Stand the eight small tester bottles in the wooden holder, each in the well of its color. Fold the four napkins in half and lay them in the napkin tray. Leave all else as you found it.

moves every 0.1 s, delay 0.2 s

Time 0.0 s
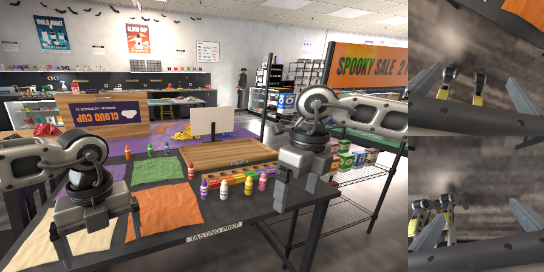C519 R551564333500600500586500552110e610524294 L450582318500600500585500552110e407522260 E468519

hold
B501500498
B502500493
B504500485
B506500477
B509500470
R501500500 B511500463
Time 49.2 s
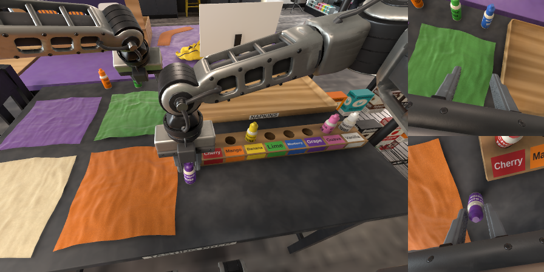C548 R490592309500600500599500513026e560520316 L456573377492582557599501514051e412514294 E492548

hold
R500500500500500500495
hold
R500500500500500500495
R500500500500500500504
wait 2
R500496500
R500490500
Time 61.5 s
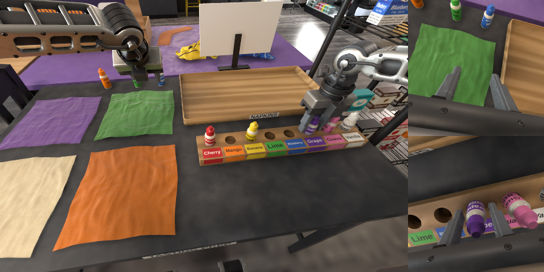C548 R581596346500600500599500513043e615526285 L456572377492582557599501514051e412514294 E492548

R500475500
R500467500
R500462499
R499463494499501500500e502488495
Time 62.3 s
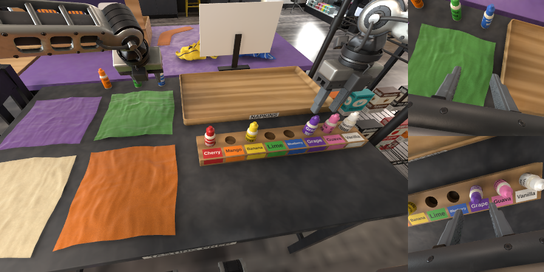C548 R580573342500600500599500510046e618521279 L456572377492582557599500514051e412514294 E492548

R495495456499510500500
R495495457499510500500
R495496458499509500503
R496497462500508500500
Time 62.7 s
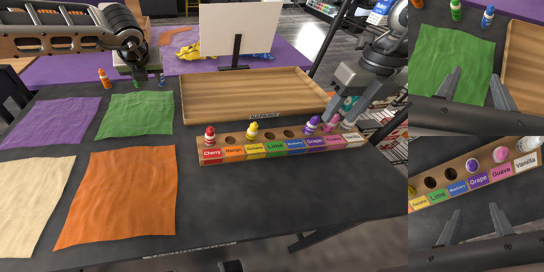C548 R578570324500600500600500497046e624524267 L456572377492582556599500514051e412514294 E492548

R496497467500507500500
R496497472499506500500
R497498476499505501500
R498498480499505501500
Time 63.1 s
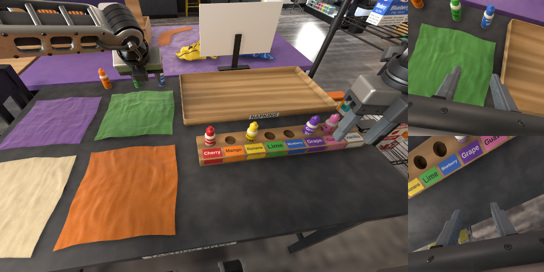C548 R576569309501600501599499485049e626527258 L456572377492582557599500514051e412514294 E492548

R498498484500504500500
R498499489
R499500493499501500500
hold
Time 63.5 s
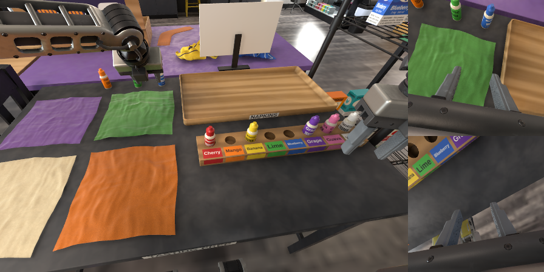C548 R575568301500600501598500479049e627529254 L456572377492582557599500514051e412514294 E492548

hold
hold
L500500499 B501500500
L501500496 B503500500
L501500493 B507500500
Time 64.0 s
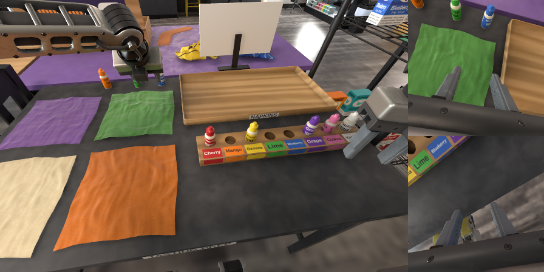C548 R575568300500600500598500478049e627529253 L456572377492582557599500514051e412514294 E492548

L501500490 B510500500
L501500489 B512500500
L502500488 B513500500
L502500487 B514500500
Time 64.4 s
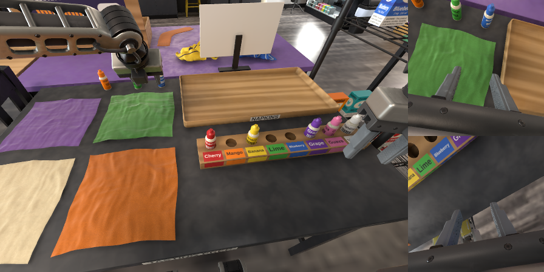C548 R575568300500600500598500478049e627529253 L457572373492582557599500514051e410513293 E492548

L501501488 B513500501
L501501490 B510500501
L501500493 B507500500
L501499496
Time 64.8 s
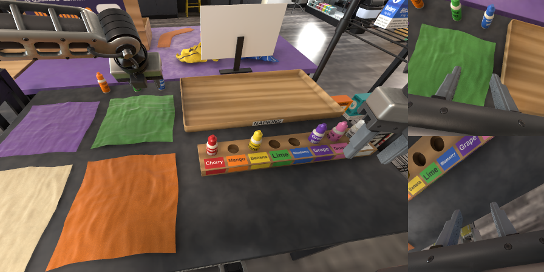C548 R575568300500600499598500478049e627529253 L457572368492582557599501514051e408512291 E492548

L499500498 B501500498
R502499498 L496500498500499500500 B500500495
R503499497501501500500 L494500498 B500500489
R505500496501502500500 L494500498500499500500 B500500485
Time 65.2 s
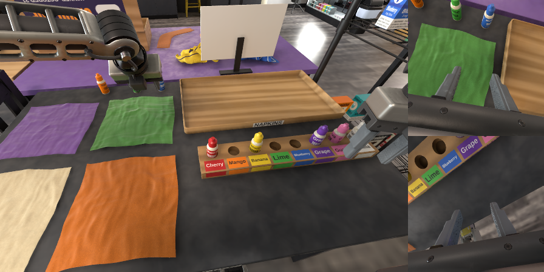C548 R576568300500600500598500478049e627529254 L457572366491582556599500515051e407512291 E492548

R505501495500502500500 L493500498500498500500 B500500483
R504500496 L490500497 B500500483
R502500498500501500500 L488500496500498500500 B500500484
R500500500 L488500496500498500500 B500500489
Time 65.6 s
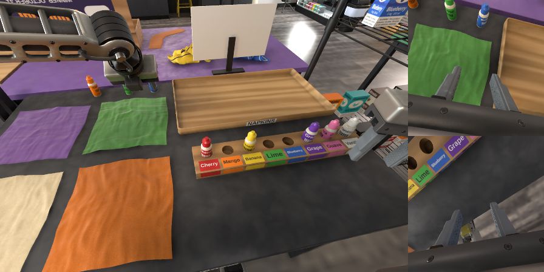C548 R577568298500600500597500476049e628531250 L454572366490582556599500517051e405512289 E492548

R497500503500499500500 L489500496500497500500 B500500494
R495500505 L489500496500497500500
R495500505500498500500 L489500496500498500500 B500500499
L491500497500499500500 B500500497
